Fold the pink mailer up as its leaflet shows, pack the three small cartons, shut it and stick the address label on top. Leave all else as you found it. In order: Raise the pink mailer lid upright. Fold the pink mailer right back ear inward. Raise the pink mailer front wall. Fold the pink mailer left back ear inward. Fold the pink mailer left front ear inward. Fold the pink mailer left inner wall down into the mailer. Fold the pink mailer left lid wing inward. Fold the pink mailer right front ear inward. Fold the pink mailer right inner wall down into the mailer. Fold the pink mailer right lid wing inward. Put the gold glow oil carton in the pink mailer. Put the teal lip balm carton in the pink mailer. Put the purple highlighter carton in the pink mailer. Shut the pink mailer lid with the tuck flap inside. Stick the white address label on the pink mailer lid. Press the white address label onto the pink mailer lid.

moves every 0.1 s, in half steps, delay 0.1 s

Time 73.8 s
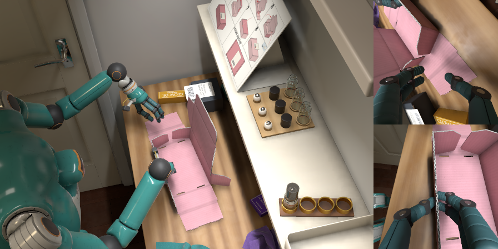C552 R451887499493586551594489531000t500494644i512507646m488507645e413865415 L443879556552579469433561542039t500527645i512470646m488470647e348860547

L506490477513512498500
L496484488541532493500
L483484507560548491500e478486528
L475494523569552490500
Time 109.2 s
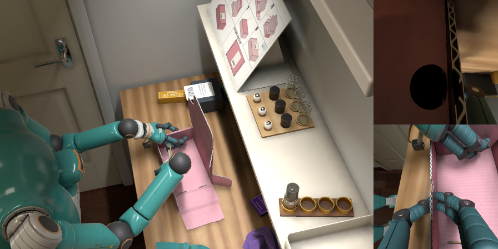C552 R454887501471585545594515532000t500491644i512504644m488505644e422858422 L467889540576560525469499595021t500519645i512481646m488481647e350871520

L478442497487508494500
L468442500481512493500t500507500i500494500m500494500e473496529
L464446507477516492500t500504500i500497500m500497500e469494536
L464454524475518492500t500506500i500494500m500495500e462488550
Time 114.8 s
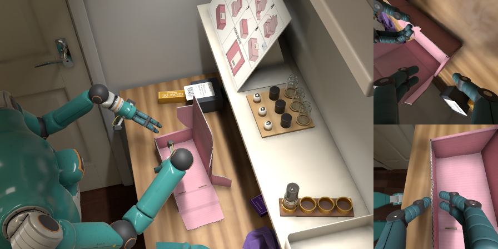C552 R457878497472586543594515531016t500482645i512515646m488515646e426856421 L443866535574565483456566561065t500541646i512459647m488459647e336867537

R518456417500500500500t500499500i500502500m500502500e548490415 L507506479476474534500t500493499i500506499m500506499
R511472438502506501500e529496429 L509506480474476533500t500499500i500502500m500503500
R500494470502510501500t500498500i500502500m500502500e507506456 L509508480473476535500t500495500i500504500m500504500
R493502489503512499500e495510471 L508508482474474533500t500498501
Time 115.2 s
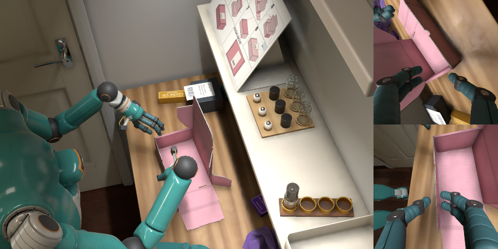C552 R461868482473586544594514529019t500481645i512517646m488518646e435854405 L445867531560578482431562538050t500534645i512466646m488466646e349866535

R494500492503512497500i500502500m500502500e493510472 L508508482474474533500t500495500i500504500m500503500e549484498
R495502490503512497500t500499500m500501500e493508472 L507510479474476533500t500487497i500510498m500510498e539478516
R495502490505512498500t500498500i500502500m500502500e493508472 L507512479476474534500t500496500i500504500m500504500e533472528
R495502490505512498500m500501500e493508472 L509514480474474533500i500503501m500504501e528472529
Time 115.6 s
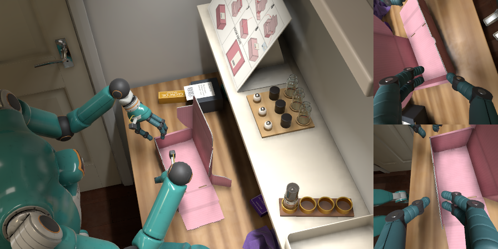C552 R460868480479585548597512521022t500480645i512519646m488519646e434856399 L446869526543587475413547513039t500527645i512471646m488471646e361862536

R495502490503512497500i500502500m500502500e495508473 L508514482474474531500t500498500i500502500m500502500e527472526
R495502490503512499500t500499500i500501500 L508516482474476531500t500488496i500509498m500508498e526474524
R496500488503512499500t500498500i500502500m500502500 L508516482474476533500t500496500i500504500m500504500e524474523
R495498490503512497500i500501500 L508518482474474533500i500503501e523474520
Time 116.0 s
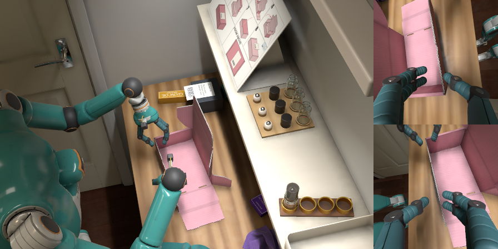C552 R459868478485584552599510512026t500478645i512521646m488521646e433857394 L448872522527590465404525489028t500521644i512477645m488476645e367856541

R493500489503512497500i500502500 L508520482477476530500t500501503i500502502m500502502e517476519
R495500490503512497500t500499500i500501500m500501500 L508530482485484520500t500499501i500503501m500503501e508486513
R496502488503512497500t500498500i500502500m500502500 L507540479493492508500t500496500i500505500m500504500e497496508
R494502487503512497500t500499500i500501500 L505556479i500505500m500505500e491508497
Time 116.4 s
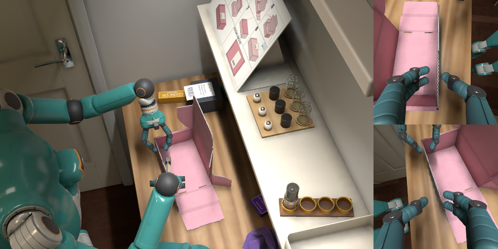C552 R458867476492583555600507504029t500476645i512523646m488522646e429860391 L449876517515587454404501471022t500520645i512480647m488479647e371851545

R493498489505512498500t500498500i500502500m500502500 L505560479498500499500t500495499i500504499m500504499
R495500490505512498500 L503544486t500487495i500510496m500510496
R495500490503512497500t500498500i500502500m500502500 Lt500496500i500505500m500505500
R493498489503512497500m500501500 Lt500503501m500502501
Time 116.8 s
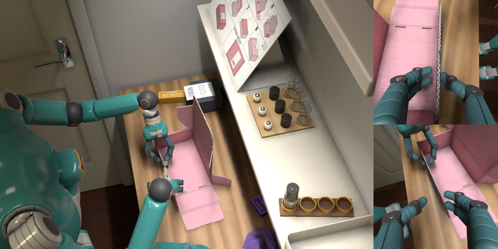C552 R457867473499581558600505495033t500474645i512524647m488524647e425863388 L450887513514587452405499470009t500513644i512487646m488486645e369853544

R493500489503512497500m500502500 Lt500507503i500501502m500501502
R496500488503512497500t500499500i500501500m500501500 Li500504501m500503501
R493500489503512497500t500498500i500502500m500502500 L501502498i500505500m500504500
R493500489503512497500m500501500 L501500490500510500500i500506500m500505500
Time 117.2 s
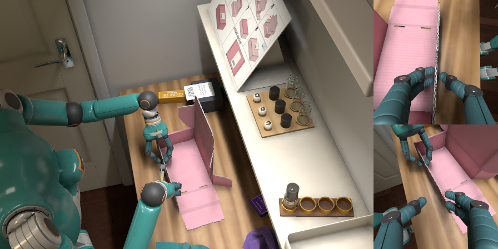C552 R456867471507580560599503486036t500473645i512526647m488526647e421865385 L451887513515587452405500470009t500516645i512490647m488489647e369853543

R493500489503512497500t500498500i500502500m500502500 L500498481500520500500m500505500
R494500487503512497500m500501500 L502498475500526500500t500496499i500503499m500502499
R494500487503512497500t500499500i500502500m500502500 L501502477499524502500t500486495i500509495m500508496
R493500489503512497500t500499500i500501500 L501510485500508500500t500478489i500516491m500514492
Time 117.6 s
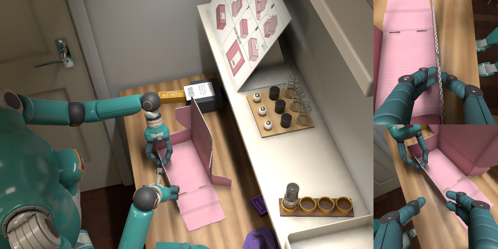C552 R455866468514578561597501477040t500471645i512528647m488528647e416867383 L451887510509587451402500482004t500516646i512495647m488494646e372852543

R495498490503512499500 L500518494500492500500t500476487i500520489m500516492
R496498494503508499500 L498524499500490500500i500520489
L498528499t500479489
R502502501 L498528499i500518491m500513494
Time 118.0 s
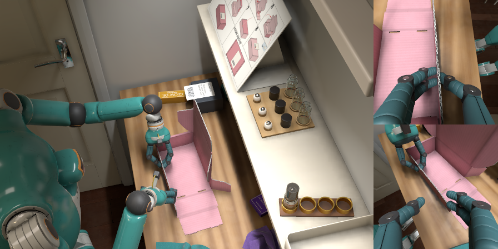C552 R454866466520577561595500469041t500470645i512529647m488529647e412868381 L451887508509586451402501483000t500511644i512496645m488498644e373852542

hold
L497528501
hold
hold
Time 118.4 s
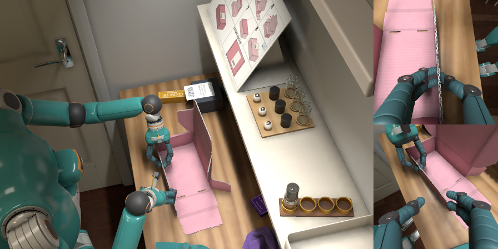C552 R454866466520577561595500469042t500470645i512529647m488529647e412869381 L451888508510586450402501482000t500511644i512496645m488498643e372852542

hold
hold
R504496501
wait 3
R550504515507488498500
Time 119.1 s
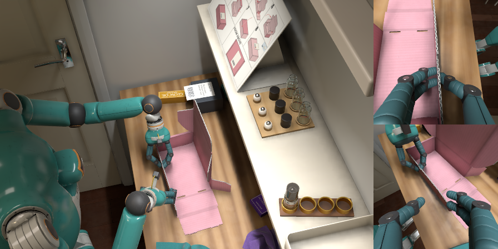C552 R454866466520577561595500469042t500470645i512529647m488529647e412869381 L451888508510586450402501482000t500511644i512496645m488498643e373852542

R596508529513478498500
R614510533516476497500
R608508531516476497500t500499500i500501500m500501500
R602506529518474498500
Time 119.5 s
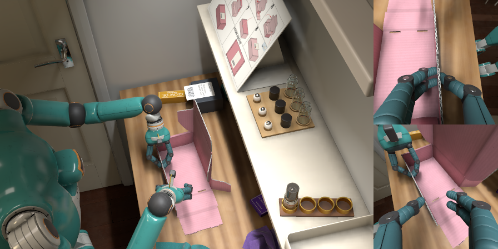C552 R469867471513571569598500481042t500470645i512529647m488529647e420865382 L451888508510586450402501482000t500511644i512496645m488499643e373852542

R600504524520474498500t500498500i500502500m500502500
R594504516520476498500i500502500
R585506506520478498500t500497500i500504500m500502500
R570516475515484499500t500498500i500505500m500502500
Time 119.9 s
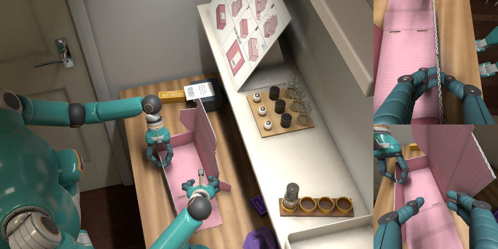C552 R489868476499561579600501500044t500468645i512529647m488531647e433857388 L451888508510586450402501482000t500511644i512496645m488498643e373852542

R559530446511492499500t500497500i500506500m500503500
R549548449506496500500i500506500
R543558473506496500500t500497500m500503500
R545564492504498499500t500498500i500501500
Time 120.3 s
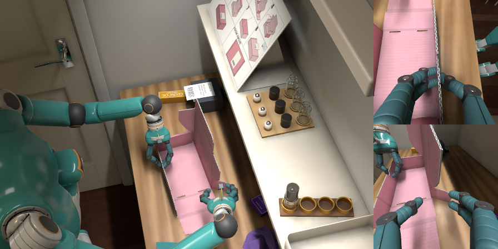C552 R501874469493553584600500508051t500466645i512534647m488533647e439852388 L451888508510586450402501482000t500511644i512496645m488498643e373852542

R547568504504498499500
R536552506
R516526503
hold
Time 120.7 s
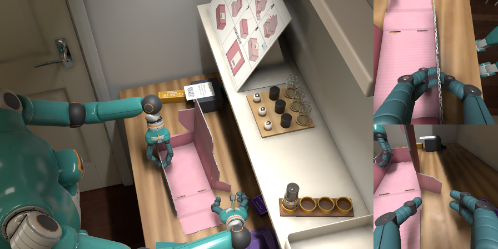C552 R510886468491550586599500511054t500464645i512535646m488535647e445845395 L451888508510586450402501482000t500511644i512496645m488499643e373852542

hold
R502504501
hold
R503504510 L498528499503498503500
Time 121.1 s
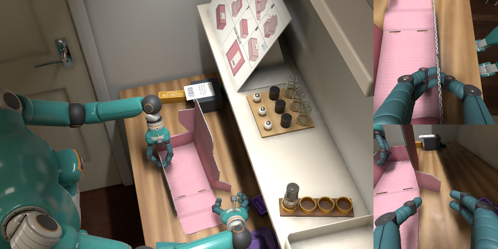C552 R510887468491550586599499510054t500464645i512535646m488535647e445845395 L451888508510586450402501482000t500511644i512496645m488499643e373852542

R505510542502504501500 L498528499503492503500
R505514572504506501500 L497528501501488503500
R497514577 L496528501499486502500
R485510562502500501500t500501500m500499500 L496528499501486503500
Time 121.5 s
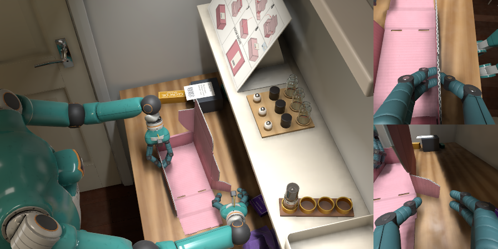C552 R510888476493549587600500508054t500464645i512535646m488535647e446844401 L451888508511587451402501478000t500511644i512497645m488498644e372853542

R471508534500498500500t500504500i500497500m500497500 L498528499501490503500
R464504507494498500500t500503500i500496500
R464502481483506500500t500504500i500496500m500496500
R471498467473516499500t500508499i500491499m500491499
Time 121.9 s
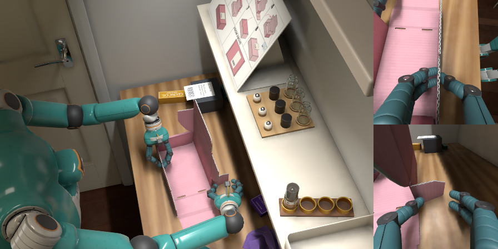C552 R505889484493550586600500509046t500469645i512533647m488533647e442847403 L451888508514586452404501472000t500511644i512497645m488498644e370854541

R473494463464532500500t500512497i500489498m500488498
R471492467458544505500t500498501i500499500m500499500
R457492477465540505500
R441494486478522503500
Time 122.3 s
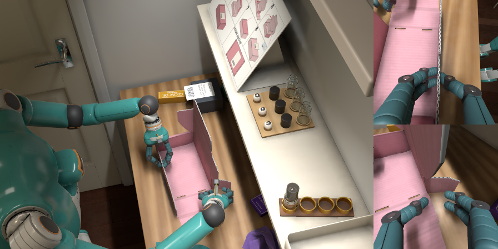C552 R498889476509570571599500488030t500477644i512525645m488524646e434857391 L451888508515586452404501472000t500511644i512497645m488498644e370854541

R430500499489508502500
R430502518492502504500
R441502543492502504500
R458502562490500503500
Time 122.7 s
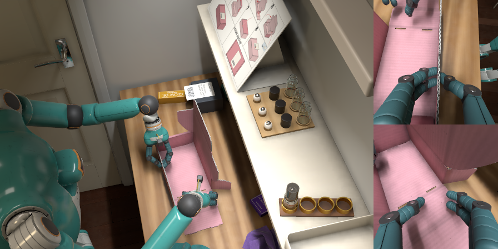C552 R484888475515578560597500477042t500470646i512529646m488528646e426862388 L451888508515586452404501472000t500511644i512497645m488498644e370854541

R475500572490500503500
R489502570490502503500
R502500562493502502500
R514500551493500502500
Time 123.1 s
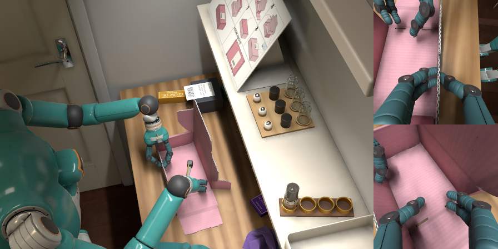C552 R477888489514583555597500476042t500470646i512529646m488529646e427861400 L451888508514586452404501472000t500511644i512497645m488498644e370854541

R515500512493496502500
R505502461497490501500
R497500423496480499500
R491494408494470494500
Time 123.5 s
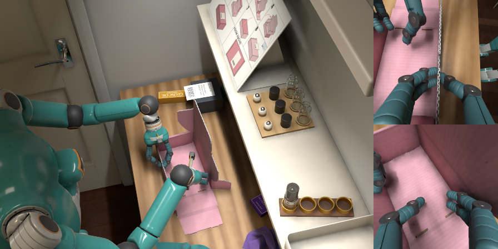C552 R479888491511585552598500479042t500470646i512529646m488529646e430858403 L451888508514586451404501472000t500511644i512497645m488498644e370854541

R489488416487458487500
R484482429481444483500
R482476441477436480500
R481474445476434477500
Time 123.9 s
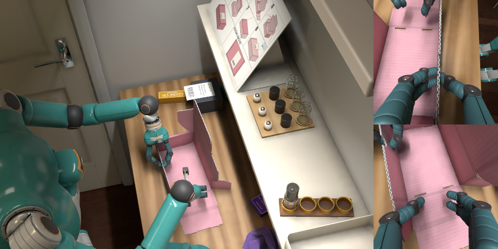C552 R476885473504588547599490510042t500470646i512529646m488529646e433857388 L451888508515586452404501472000t500511644i512497645m488498644e370854541

R478478448476434477500
R477480450476434477500
R476482447476434477500
R477484445478434478500
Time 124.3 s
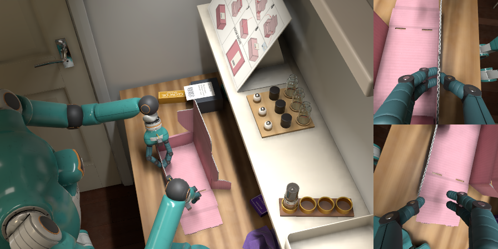C552 R471880461502595532579478558042t500470646i512529646m488529646e440850379 L451888508515586451404501472000t500511644i512497645m488498644e370854541

R474488447478434478500
R473492455476434477500
R471498473476434477500
R469506491476434477500
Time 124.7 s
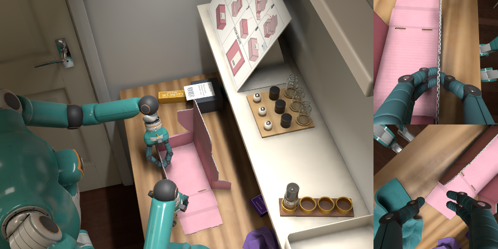C552 R465877450508598519537480590042t500470646i512529646m488529646e443843370 L451888508515586452404501472000t500511644i512497645m488498644e370854541

R468516506476436477500e530464506
R470524513478436478500e529468514
R479536518482450485500e516490522
R488546523487468494500
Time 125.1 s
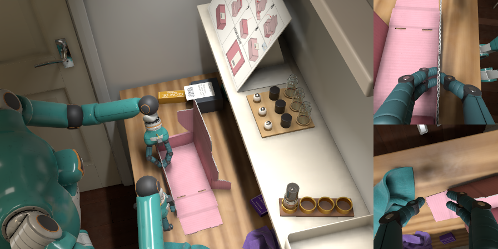C552 R458879449520598509487494599042t500470646i512529646m488529646e449836371 L451888508515586452404501472000t500511644i512497645m488498644e370854541

R518538527493484502500
R553518529497494508500
R552506522
R526502511
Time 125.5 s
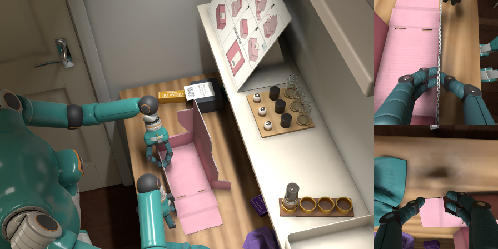C552 R461886454519598505472500596042t500470646i512529646m488529646e450836377 L451888508515586452404501472000t500511644i512497645m488498644e370854541

R508502503m500501500
hold
hold
R523502514499502504500
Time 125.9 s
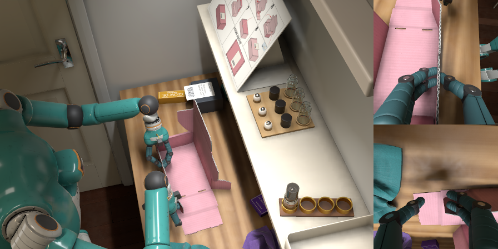C552 R464886456518598506472500596042t500470646i512529646m488529646e451836378 L451888508515586452404501472000t500511644i512497645m488498644e370854541

R548504533498502506500
R553506556497500508500
R539508571497500509500
R516506575497500509500
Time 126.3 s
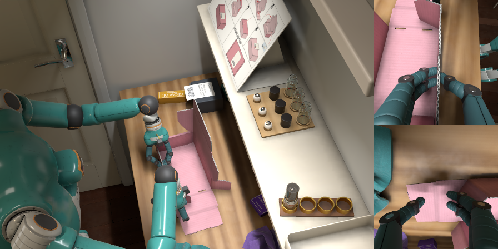C552 R471887462515599504472500596042t500470646i512529646m488529646e453834385 L451888508515586452404501472000t500511644i512497645m488498644e370854541

R497504575497500508500
R482502566497500508500
R474502552497500508500
R490502524499500502500i500502501
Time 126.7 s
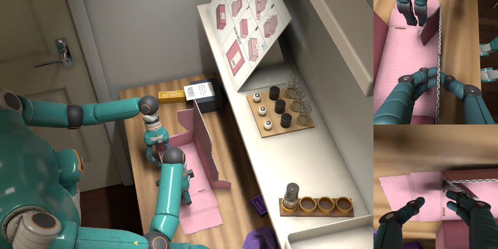C552 R471887477508600502472500596042t500470646i512528646m488529646e453833402 L451888508515586452404501472000t500511644i512497645m488498644e370854541

R513502494502500494500
R531500460503500491500
R539498435505500487500
R529490421504498482500
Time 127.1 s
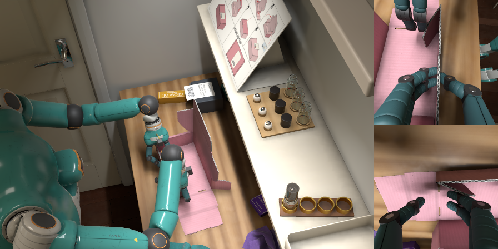C552 R472887477511599503472500596043t500470646i512530647m488529646e453833402 L451888508515586451404501472000t500511644i512497645m488498644e370854541

R511478419501492479500
R494472424493476472500i500499499
R484474429485458463500
R477478439481450457500
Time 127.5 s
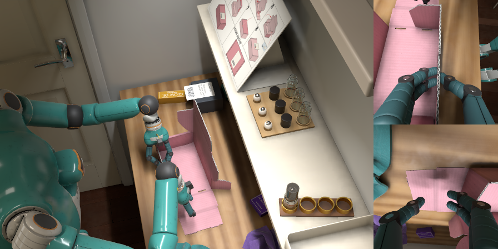C552 R475883460527596505465505593043t500470646i512530647m488529646e454831383 L451888508515586452404501472000t500511644i512497645m488498644e370854541

R472484446477448456500 L496526499
R468498453478446454500 L496510499
R467514461478446454500 L496488499499498502500
R462532468480448455500 L498466499494498500500
